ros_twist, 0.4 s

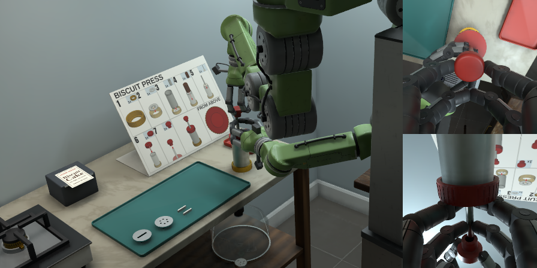R 531 -23 150, 97 -24 0, 24 97 0, 4, tips 19 -11 145, 18 9 145, -18 9 145, -18 -9 145. L 518 -33 214, 0 0 -100, 37 -93 0, 27, tips 18 21 146, 18 -23 147, -18 -5 141, -18 5 141. Base. Camera -708 996 947, 73 -51 -45, -61 -78 -10

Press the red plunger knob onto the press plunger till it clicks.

right_twist: {linear: {x: 0.003, y: 0.003, z: 0.026}, angular: {x: 0.00, y: 0.00, z: 0.00}}
right_gripper: {position: 0.000}
right_thumb: {thumb_x: 0.000, thumb_y: -0.002, thumb_z: 0.000}
right_index: {index_x: 0.000, index_y: 0.001, index_z: 0.000}
right_middle: {middle_x: 0.000, middle_y: -0.001, middle_z: -0.002}
right_ring: {ring_x: 0.000, ring_y: 0.000, ring_z: -0.001}
left_twist: {linear: {x: -0.004, y: 0.001, z: -0.022}, angular: {x: 0.00, y: 0.00, z: 0.00}}
left_gripper: {position: 0.012}
left_thumb: {thumb_x: 0.000, thumb_y: 0.000, thumb_z: 0.000}
left_index: {index_x: 0.000, index_y: 0.000, index_z: 0.000}
left_middle: {middle_x: 0.000, middle_y: 0.000, middle_z: 0.000}
left_ring: {ring_x: 0.000, ring_y: 0.000, ring_z: 0.000}
cmd_vel: {linear: {x: 0.000, y: 0.000}, angular: {z: 0.000}}
